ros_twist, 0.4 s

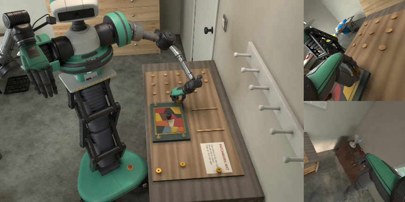R 508 -306 690, 0 0 -100, 100 0 0, 96, tips 15 -12 123, 21 106 124, 4 106 125, -13 107 122, -28 104 102. L 268 434 60, -4 -1 -100, 91 41 -4, 17, tips 16 -31 124, 24 -63 126, 6 -61 125, -10 -43 56, -22 -41 51. Base. Camera 1401 -438 1319, -64 39 -66, 54 84 -4

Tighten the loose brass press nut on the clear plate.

right_twist: {linear: {x: 0.000, y: 0.000, z: 0.000}, angular: {x: 0.00, y: 0.00, z: 0.00}}
right_gripper: {position: 0.096}
right_thumb: {thumb_x: 0.000, thumb_y: 0.000, thumb_z: 0.000}
right_index: {index_x: 0.000, index_y: 0.000, index_z: 0.000}
right_middle: {middle_x: 0.000, middle_y: 0.000, middle_z: 0.000}
right_ring: {ring_x: 0.000, ring_y: 0.000, ring_z: 0.000}
right_little: {little_x: 0.000, little_y: 0.000, little_z: 0.000}
left_twist: {linear: {x: -0.001, y: -0.002, z: 0.000}, angular: {x: 0.00, y: 0.00, z: 0.00}}
left_gripper: {position: 0.019}
left_thumb: {thumb_x: 0.006, thumb_y: 0.091, thumb_z: 0.042}
left_index: {index_x: 0.008, index_y: -0.054, index_z: 0.021}
left_middle: {middle_x: 0.001, middle_y: -0.042, middle_z: 0.019}
left_ring: {ring_x: 0.000, ring_y: 0.000, ring_z: 0.000}
left_little: {little_x: 0.000, little_y: 0.000, little_z: 0.000}
cmd_vel: {linear: {x: 0.000, y: 0.000}, angular: {z: 0.000}}
